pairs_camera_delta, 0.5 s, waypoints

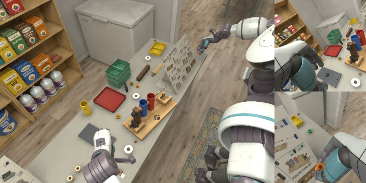R 520 -332 1527, -45 78 44, -4 -51 86, 10, tips 21 34 153, 24 73 155, 9 55 79. L -126 239 800, 1 47 88, 34 83 -45, 47, tips 21 -24 153, 33 -91 155, 9 -92 155. Base. Camera 1907, -6 -65 -76

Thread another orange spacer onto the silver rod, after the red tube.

R: position x=-66 y=+77 z=-71 rotation rx=-19.8 ry=-3.2 rz=+13.5 grip=-10 thumb thumb_x=+3 thumb_y=+15 thumb_z=-3 index index_x=+2 index_y=-13 index_z=-4 middle middle_x=+0 middle_y=+1 middle_z=-1 | L: position x=+0 y=-1 z=+0 rotation rx=-0.1 ry=+0.0 rz=+0.0 grip=+1 thumb thumb_x=+0 thumb_y=+0 thumb_z=+0 middle middle_x=+0 middle_y=+0 middle_z=+0 | base forward=+0 left=+0 turn_left=+0.0
